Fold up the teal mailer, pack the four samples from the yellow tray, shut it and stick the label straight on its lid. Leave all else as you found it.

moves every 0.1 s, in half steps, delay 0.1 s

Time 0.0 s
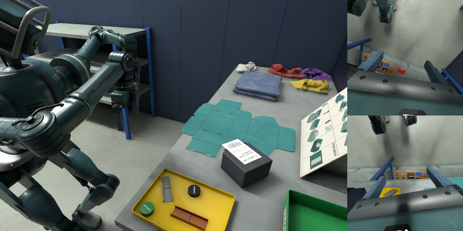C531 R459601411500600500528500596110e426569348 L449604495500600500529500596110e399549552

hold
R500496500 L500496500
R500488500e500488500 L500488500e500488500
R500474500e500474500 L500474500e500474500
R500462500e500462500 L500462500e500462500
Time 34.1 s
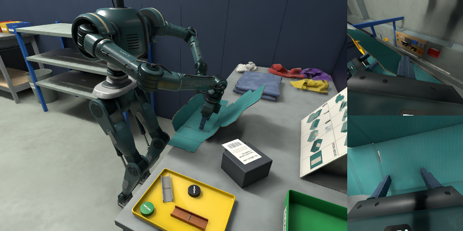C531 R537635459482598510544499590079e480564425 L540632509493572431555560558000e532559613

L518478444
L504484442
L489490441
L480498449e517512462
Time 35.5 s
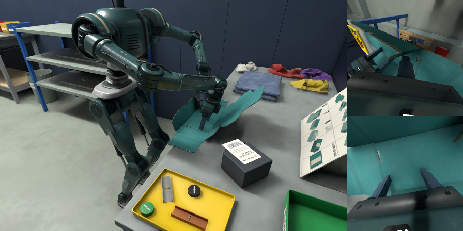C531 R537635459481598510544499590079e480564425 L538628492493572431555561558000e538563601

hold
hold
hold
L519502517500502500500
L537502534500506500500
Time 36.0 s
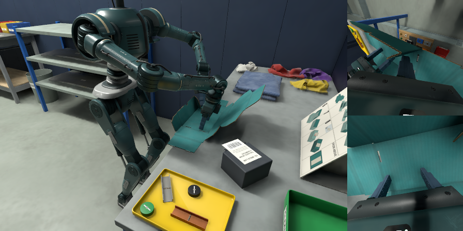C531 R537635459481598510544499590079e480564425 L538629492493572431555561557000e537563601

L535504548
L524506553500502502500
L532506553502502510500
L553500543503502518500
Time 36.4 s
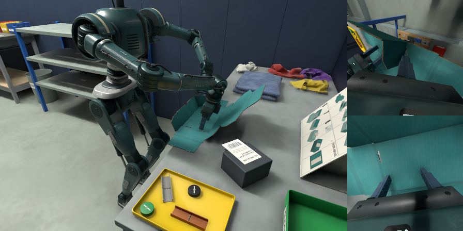C531 R537635459481598510544499590079e480564426 L545630503491572431556561556000e535560608

L576494529502502524500
L591488510503502526500
L596492482502502522500e530518431
L594500460503502516500e538516406
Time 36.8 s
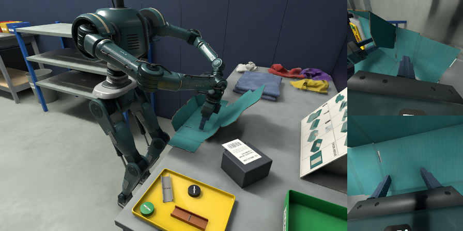C531 R537635459481598510544499590079e480564425 L562629508478571433546568557000e538562601

L591508451504500511500
L584510448504500509500
L543522433
L498530421502498502500
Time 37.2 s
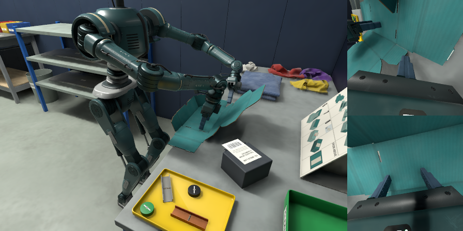C531 R537635459481598510544499590079e480564426 L580630498471570435540571558000e543567578

L469520451
L448502481
L438494503e501490549
L432496504e498486547
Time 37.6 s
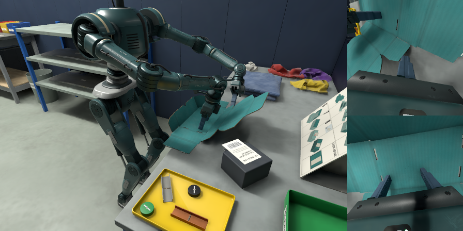C531 R536635459480598510543499590078e480564425 L577630492474570434539570559000e543566581

L426502497
L428504487
L434506471
L458492469
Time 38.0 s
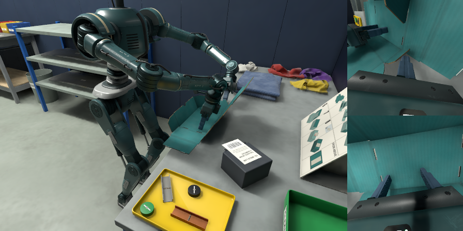C531 R536635459481598510543499590078e479564425 L564628492471570435539571559000e543564587

L467494463
L474498458
L483502462
L491506473
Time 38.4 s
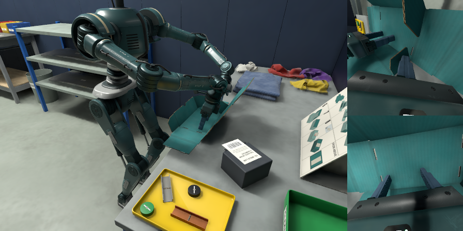C531 R536635459481598510543499590078e480564425 L557627484471570435540570559000e543564583

L497506484
hold
hold
hold
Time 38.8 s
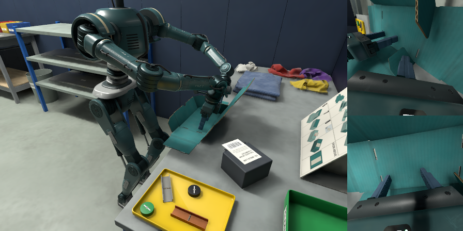C531 R536635459481598510543499590078e480564425 L556627481471570435539571559000e543565582

R497524505
R497528505 L500502500
L491506498502504500500
L482510493500506500500
L481510485500506500500
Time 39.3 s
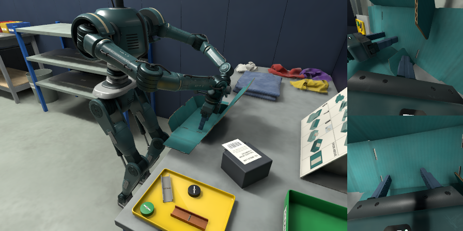C531 R536635459481598510543499590078e480564425 L555628481470571436541570558000e543565582

L489508482
L496506487500502502500
hold
hold
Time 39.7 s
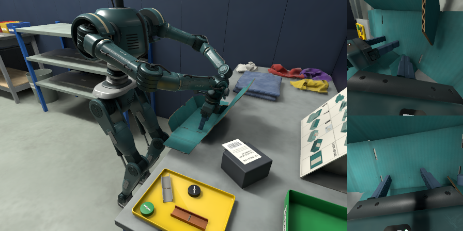C531 R536635459480598510543499590078e480564425 L552629479469570436542571557000e543566579

hold
hold
hold
L506504499
hold
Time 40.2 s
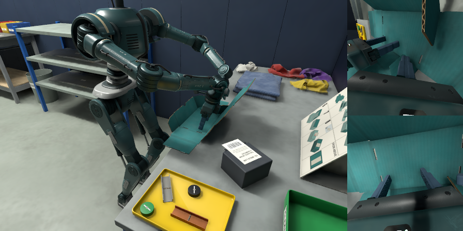C531 R536635459480598510543499590078e480564425 L552629479469570436542571557000e543566579

hold
hold
L514500522e501490516
L527498546e500486533
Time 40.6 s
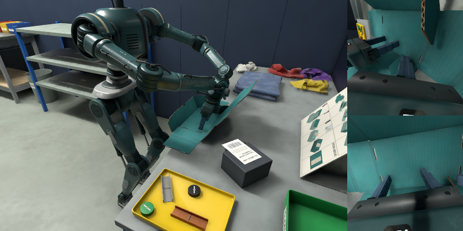C531 R536635459480598510543499590078e480564425 L553629480468570436542571557000e544565580

L540502552
L547510544502500500500
L552508539506498491500
L554502537513498481500
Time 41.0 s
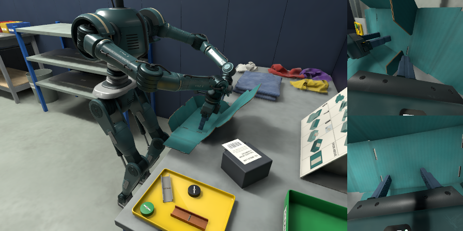C531 R536635459480598510543499590078e480564425 L562629490471572437543568559000e543564586

L551494535519496472500
L545492532521494470500
L539496525523492469500
L536506520525490469500
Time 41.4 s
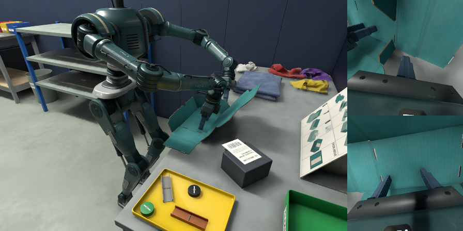C531 R536635459480598510543499590078e480565425 L571628497490585448553549569000e544556589

L533512512525490469500e513464481
L530514511525490471500
L530514509525488471500
L530514509525488471500
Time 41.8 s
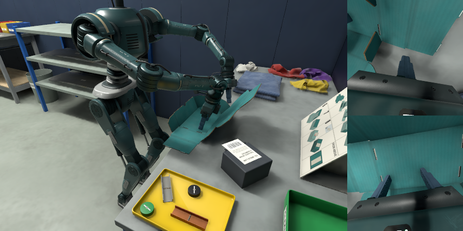C531 R536635459480598510543499590078e480564426 L577630500513593465555523580000e547550584

L530512509525488471500
L528512509524488473500
L518522507515494483500
L505534505505498493500
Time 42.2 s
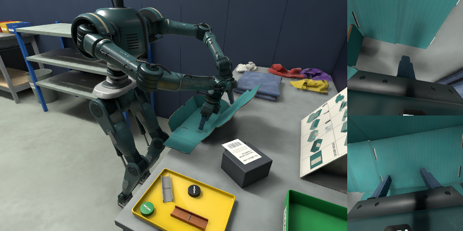C531 R536635459480598510543499590078e480564426 L582633502531593480552501585000e548549578

L490530510
L482514511500500500500
L480506512
L484504511
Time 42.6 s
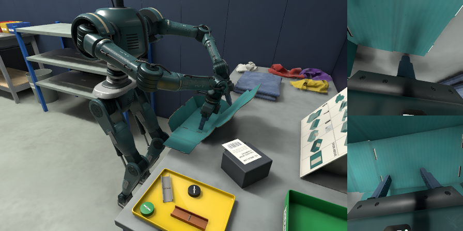C531 R536635459480598510543499590078e480564426 L578636504532593481552500586000e547551580

L487502508
L489502506
L493502505
L497500505
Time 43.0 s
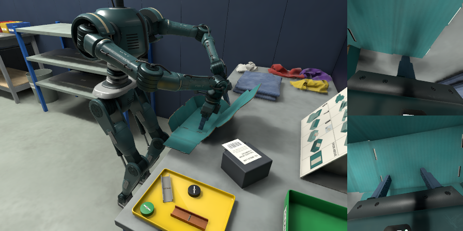C531 R537635459480598510543499590079e480564426 L576635505532593480552500586000e547551582

L506490499
L507478495498500500500
L487474506488504502500e496480533
L464478523479510506500e484486570
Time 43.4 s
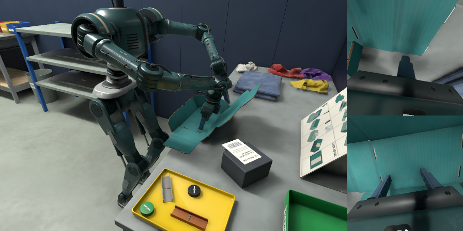C531 R537635459480598510543499590079e480564426 L575631506532592477553503585000e547549585

L453480533475512507500e474492590
L455482533475512507500e470492583
L471488518e479496553
L491498506494502501500e493498516
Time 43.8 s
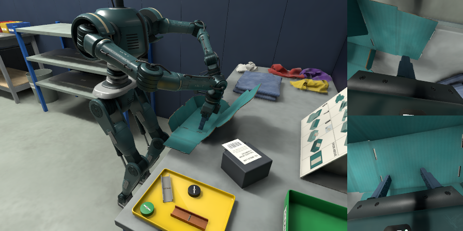C531 R537635459481598510543499590079e480564426 L565626512526588460558518579000e541547601

Le500498500
hold
L498504502498502502500
L473510521488508502500
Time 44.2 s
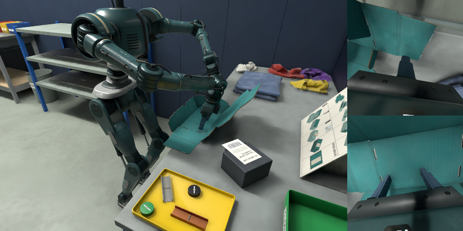C531 R537635459480598510543499590079e480564426 L565627512526588459559519579000e541547602

L445516545474514505500
L431518557469518506500
L429518556466520504500
L429522554467520506500
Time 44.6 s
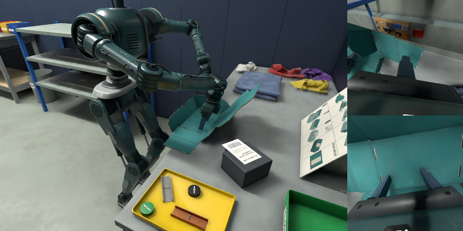C531 R537635459481598510543499590079e480564426 L551629523518577439566536565000e530548619

L434534549469518506500
L467560528480510504500
L499586504492504501500
L525576483
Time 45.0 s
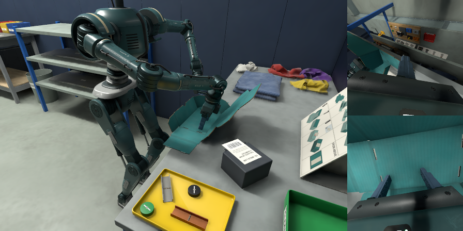C531 R537635459481598510543499590079e480564426 L543640529511567427570547553000e526551622

L538546477
L539504479
L528472485
L517452493
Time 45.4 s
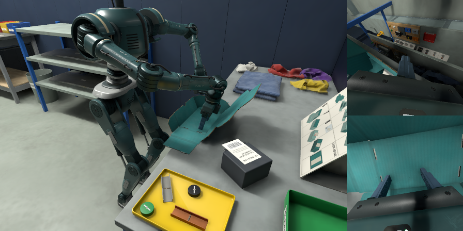C531 R537635459480598510543499590079e480564426 L550643525511567427570547553000e532551615

L511442496
L510428488
L509414474
L499410462
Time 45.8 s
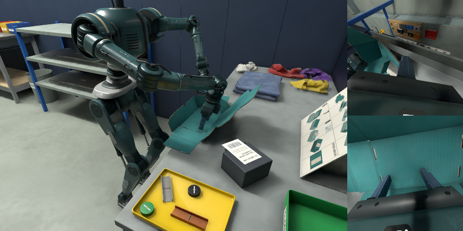C531 R537635459481598510544499590079e480564426 L551628523510568427570547553000e533538615

L487414454e490478512
Re499512506 L473426444e485516519
Re499514506 L464436435e495530507
Re499514506 L460448428498500500500e515526481
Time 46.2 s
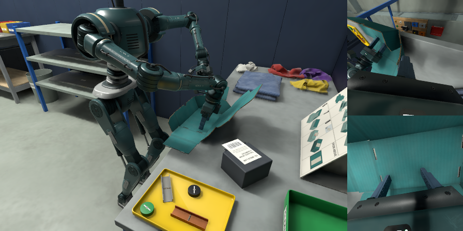C531 R537635459481598510544499590079e480564426 L546612512510568427570547554000e532538617

L457458420e529522458
L454474417e539522438
L454488417498498500500
L463498434
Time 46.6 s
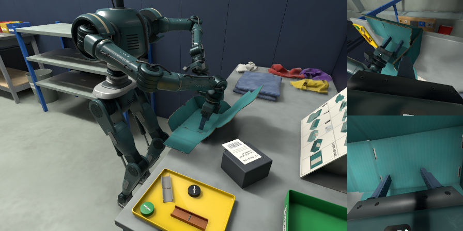C531 R537635459481598510544499590079e480565426 L536605495511567427570547553000e540543606

L476504458
L490504479
hold
hold
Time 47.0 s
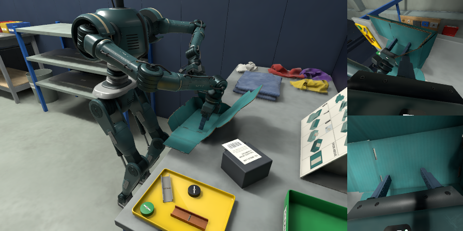C531 R537635459481598510544499590079e480565426 L532606490511567427570547554000e542547600

hold
L521498525500502500500
L540498552502504500500
L549504566e470462558
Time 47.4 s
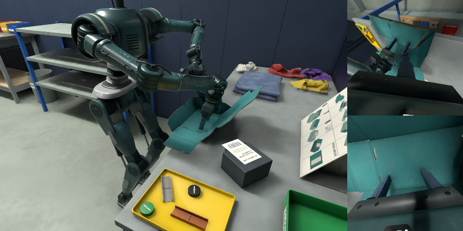C531 R537635459481598510544499590079e480565426 L536605495510567427571547553000e539543606

L546512565500502502500e469466554
Re499510506 L544522563e470476546
L542532561e475488539
L537542558e476502533
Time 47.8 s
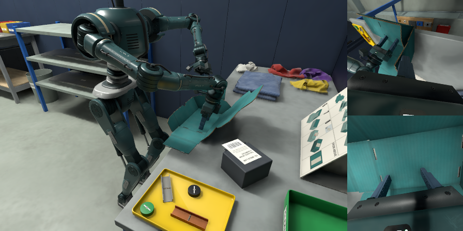C531 R537635459481598510544499590079e480564426 L545609509509567426571547552000e533538616

L534538553502500502500e478508526
L525494534513496506500e479500520
R491528504502498502500 L515444514526492507500e490486514
R491522504511498494500 L506424497532490508500
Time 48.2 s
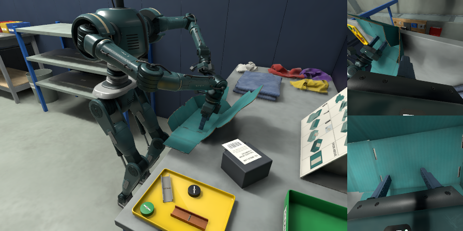C531 R537635459481598510544499590079e480564425 L550608517510573433568544558000e529538620

R491516504524498487500 L502430487534488510540
R490512502532498484500 L495450464534488508540
R490510502535498481500 L489472441534490508540
R490508502535498481500 L486492423534492508540e567456366
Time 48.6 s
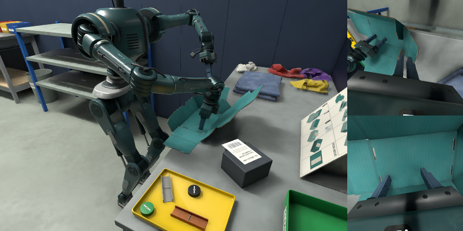C531 R537633459492596526542479588079e472566417 L549597510509588454561532573018e538530608

R490508502535498481500 L484502411536494508540e559456347
R490508500535498481500 L483506410536494508537e543464344
R490506500535500481500 L481508410534494508500e525474347
R490506500536500483500 L481520416532494506500
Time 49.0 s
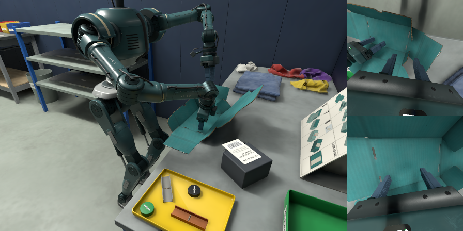C531 R536630458506588547536454581079e462571410 L546598492504598479555515582054e548523576

R490506500536498483500 L482536422530496507500
R488506500533498482500 L488564447521498506500
R488508500532500484500 L497588472513498504500
R490512502521500490500 L502600487508500501500e496550454
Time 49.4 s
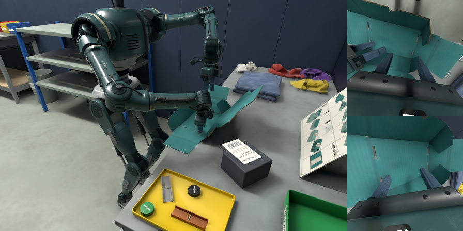C531 R535627456517574566528433568078e453576407 L543611480500600496553503585064e547529553

Re490510502 L502600491506500501500e495550460
L501596494504500501500e496552466
L501588496
L502576498502500500500
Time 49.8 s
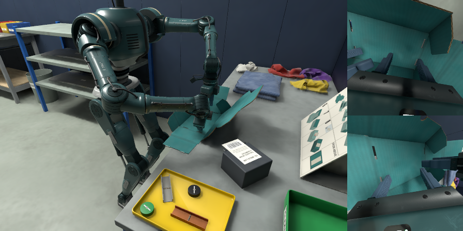C531 R535627456518571568527430566078e452576407 L543631479499600500553501585064e546540545

L502558498
L502534500
hold
hold
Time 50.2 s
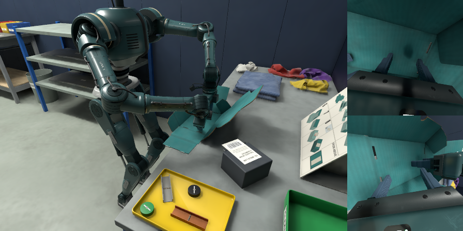C531 R535627456519571568527430566078e452576407 L543637479499600499553501585063e546544544

R486492503492512503460
R477464498484524503460
R468442492480530500460
R458434493479528496460
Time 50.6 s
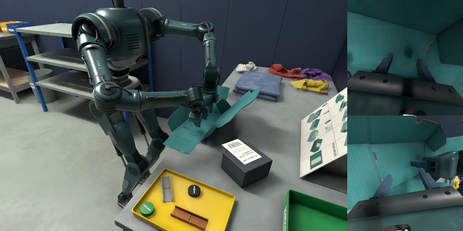C531 R531620455527578557537437569062e445571401 L543637479499600499553501585063e546544544

R435444502484518493460
R412460508488508490460
R400480508492502487460
R396500509494500487465
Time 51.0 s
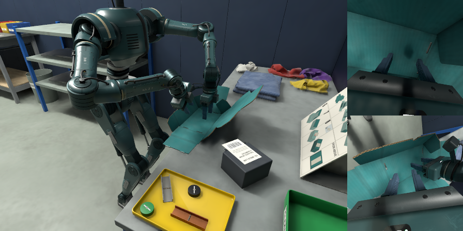C531 R513611456538580545538441572026e427564393 L543637479499600499553501585063e546544544

R399522506496498487500
R407540501495498485500
R439566491495498483500
R476588482494498481500
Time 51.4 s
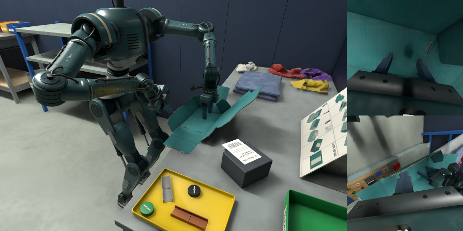C531 R495618456548577542530440574000e407560393 L543637479499600499553501585063e546544544

R511600474494498481500e496526509
R529594470495498483500
R539548468496498489500
R543500470
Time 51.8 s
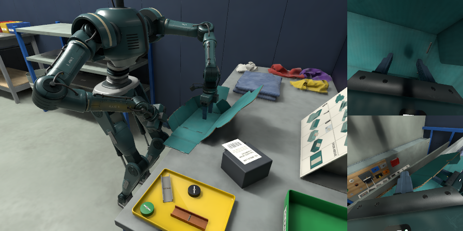C531 R499635451556572541522439576000e408566394 L543637479499600499553501585063e546544544

R552474474
R556470486
R558474504
R556480518
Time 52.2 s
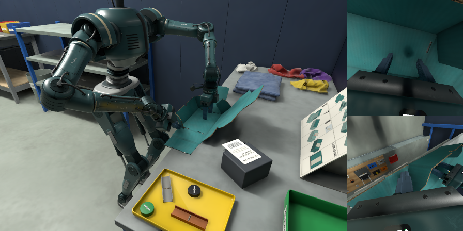C531 R510630448556572541522440577000e415566394 L543637478499600499553501585063e546544544

R549488534
R540496541
R527502538
R513504528
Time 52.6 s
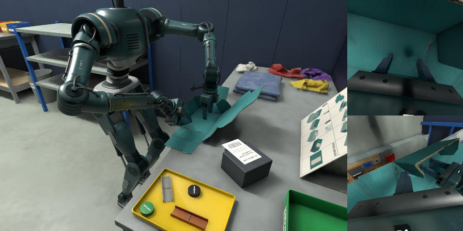C531 R518628456557572540522440577000e424572396 L543637478499600499553501585063e546544544

R504504513
hold
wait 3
R500504500
R500506498
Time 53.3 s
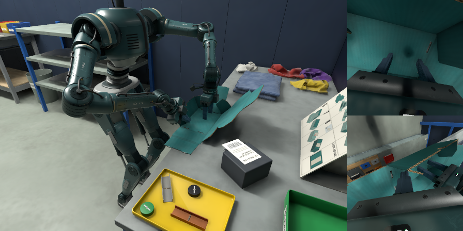C531 R519629457557572541522440577000e425573397 L543637478499600499553501585063e546544544

hold
hold
hold
R497502474500498500500 L500520502
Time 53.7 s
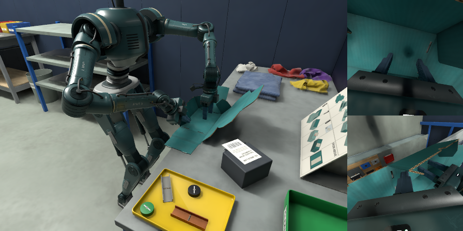C531 R519629457557572541522440577000e425573397 L543637478499600499553501585063e546544544

R491502451500496500500 L500522502
R477504443e470462483 L501526504
R466508449500498502500 L501528504
R471508444507498507500
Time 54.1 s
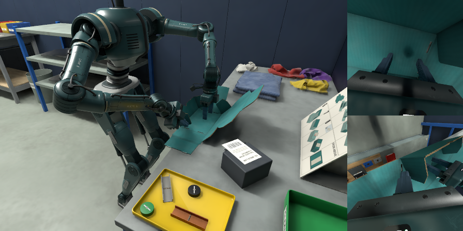C531 R514630447556572541520440577000e419566394 L543637478499600499553501585063e546544544

R487504431512498510500
R513498416519498515500
R537492412521498516500
R563492421519498515500
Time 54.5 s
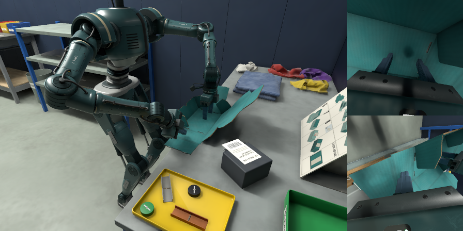C531 R515629430548572550526433570000e419564393 L543637478499600499553501585063e546544544

R579502435514498512500
R591510441510498508500
R593514450507500507500
R583524497503502506500
